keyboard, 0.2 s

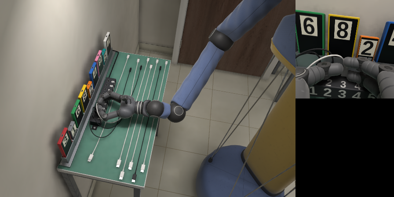R -182 1031 748, -97 15 17, 16 -5 99, 2, tips 0 -15 159, 15 6 160, -15 15 162. Base. Camera 1889, 3 79 61, 100 -4 0

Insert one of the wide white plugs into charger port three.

> thumb 0 -17 9 index 0 18 6 middle 0 16 6
